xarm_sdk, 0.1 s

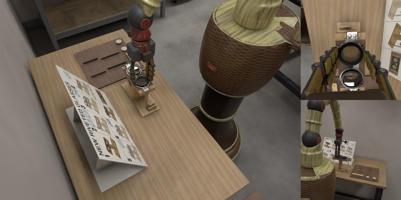R 535 -74 165, 1 0 -100, 100 -5 1, 58. Base. Camera 860 465 858, -34 -49 -80, -83 56 1
arm.set_servo_cartesian([535.3, -74.4, 165.2, 179.5, 0.1, 87.0])
arm.set_gripper_position(371)
base.move(0.0, 0.0, 0.0)

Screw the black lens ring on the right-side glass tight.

arm.set_servo_cartesian([535.1, -74.3, 164.7, 179.4, -0.4, 58.0])
arm.set_gripper_position(319)
base.move(0.0, 0.2, 0.0)
